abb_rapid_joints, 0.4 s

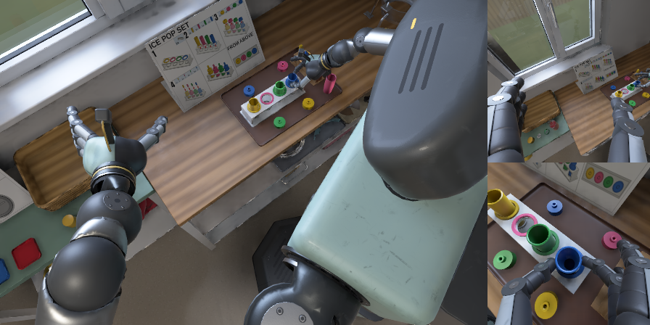R joints -28 56 4 90 -31 -2 131, 440 -494 873, 60 22 -77, 37 -93 3, 34, tips 0 -27 145, 23 78 145, 0 25 147, -23 78 145. L joints 78 66 -42 144 -67 -12 -160, 498 121 1407, 70 -56 -45, -70 -65 -28, 126, tips 0 76 145, 23 -74 147, 0 -74 147, -23 -74 147. Torso joints 916. Base. Camera 130 212 1902, 25 -28 -93, -83 -56 -6
T_ROB_R: MoveAbsJ [-28.3,56.0,4.1,89.6,-30.8,-2.1,130.8], vmax, fine, tool0;
T_ROB_R: g_MoveTo 34.3;
T_ROB_R: Set_thumb [0.0,-26.8,144.8];
T_ROB_R: Set_index [23.0,78.0,144.9];
T_ROB_R: Set_middle [0.0,25.2,146.7];
T_ROB_R: Set_ring [-23.0,77.9,144.9];
T_ROB_L: MoveAbsJ [78.3,65.7,-41.6,144.0,-66.6,-12.2,-160.4], vmax, fine, tool0;
T_ROB_L: g_MoveTo 126.1;
T_ROB_L: Set_thumb [0.0,75.8,144.9];
T_ROB_L: Set_index [23.0,-74.1,146.5];
T_ROB_L: Set_middle [0.0,-74.1,146.5];
T_ROB_L: Set_ring [-23.0,-74.1,146.5];
Set_torso [916.4];
Set_base [0.0,0.0,0.0];

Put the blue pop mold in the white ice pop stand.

T_ROB_R: MoveAbsJ [-32.9,58.3,8.6,93.8,-31.5,-2.4,134.0], vmax, fine, tool0;
T_ROB_R: g_MoveTo 49.6;
T_ROB_R: Set_thumb [0.0,-36.5,144.8];
T_ROB_R: Set_index [23.0,89.0,138.9];
T_ROB_R: Set_middle [0.0,34.1,146.7];
T_ROB_R: Set_ring [-23.0,89.9,138.4];
T_ROB_L: MoveAbsJ [78.4,65.7,-41.5,144.0,-66.7,-12.1,-160.3], vmax, fine, tool0;
